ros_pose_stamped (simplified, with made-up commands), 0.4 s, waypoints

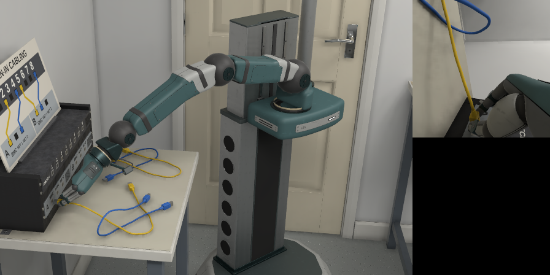R 74 -848 58, -48 -52 -70, 70 -71 5, 2, tips 15 36 124, 16 59 125, 7 45 63. Base. Camera 1434 -1405 949, -71 54 -44, 60 80 1
pose: {position: {x: 0.0742, y: -0.8476, z: 0.0583}, orientation: {x: 0.857, y: 0.341, z: -0.348, w: 0.166}}
gripper: {position: 0.0018}
thumb: {thumb_x: 0.0150, thumb_y: 0.0356, thumb_z: 0.1243}
index: {index_x: 0.0159, index_y: 0.0593, index_z: 0.1254}
middle: {middle_x: 0.0065, middle_y: 0.0454, middle_z: 0.0625}
base: {forward: 0.0000, left: 0.0000, turn_left: 0.000}

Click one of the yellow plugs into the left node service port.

pose: {position: {x: 0.0717, y: -0.8516, z: 0.0588}, orientation: {x: 0.857, y: 0.342, z: -0.349, w: 0.164}}
gripper: {position: 0.0000}
thumb: {thumb_x: 0.0169, thumb_y: 0.0564, thumb_z: 0.1163}
index: {index_x: 0.0196, index_y: 0.0374, index_z: 0.1164}
middle: {middle_x: 0.0065, middle_y: 0.0454, middle_z: 0.0624}
